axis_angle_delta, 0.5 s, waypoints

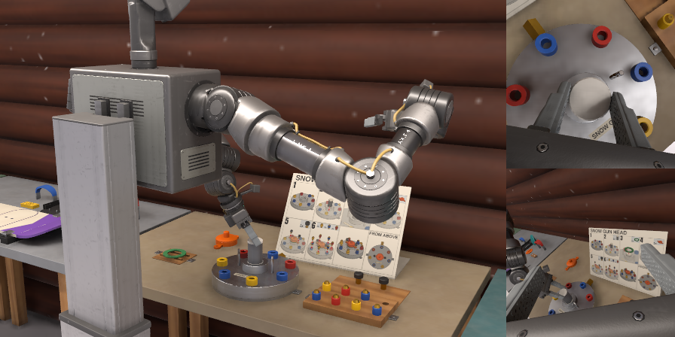R 434 -472 535, 60 76 -23, 76 -64 -14, 110. L 419 -49 144, 37 -33 -87, -66 -75 0, 46. Base. Camera -961 -1136 788, 76 60 -23, 62 -79 -1

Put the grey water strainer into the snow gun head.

right position: 0.0 0.0 0.0
left position: 0.0 0.0 -1.4; gripper: 3.6
base: 0.0 0.0 0.0
